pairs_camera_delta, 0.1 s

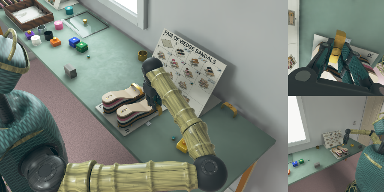R 49 31 1406, 7 63 77, -77 53 -36, 20. Base. Camera 1138, 0 -71 -70

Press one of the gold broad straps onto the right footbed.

position x=-25 y=-27 z=+34 rotation rx=+1.0 ry=+0.2 rz=-0.5 grip=-11
